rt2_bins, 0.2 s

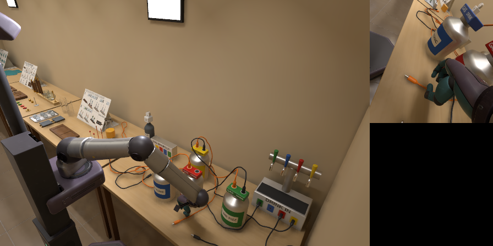R 363 -394 848, 0 1 -100, 36 93 1, 9, tips 18 30 106, 18 64 108, 6 43 74, -10 40 66, -21 39 60. Base. Camera -242 -871 1809, 69 54 -49, 63 -78 1

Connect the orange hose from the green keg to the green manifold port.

0 128 128 118 128 128 129 230 128 128 128 128 128 128 128 128 128 128 128 128 128 128 128 128 128 128
